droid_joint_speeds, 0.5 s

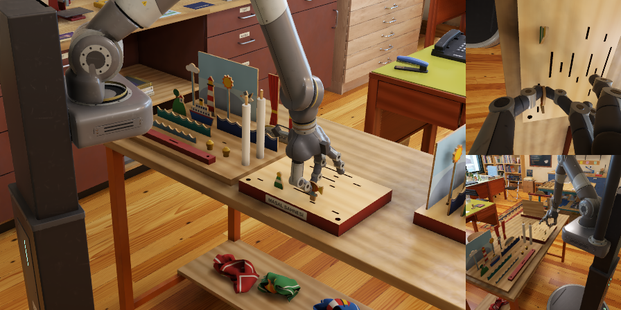R joints 21 44 -10 115 48 23 -101, 530 -214 90, 21 7 -97, 93 28 22, 0, tips 0 -13 174, 30 94 176, 0 8 177, -30 94 176. Torso joints 873. Base. Camera -412 -1423 917, 45 77 -44, 86 -50 0

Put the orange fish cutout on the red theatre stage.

[0.08, 0.09, 0.09, -0.03, 0.08, -0.10, -0.06, 1.00, 0.000, 0.000, 0.000, 0.000, 0.000, 0.000, 0.000, 0.000, 0.000, 0.000, 0.000, 0.000, 0.000, 0.000, 0.000, 0.000]
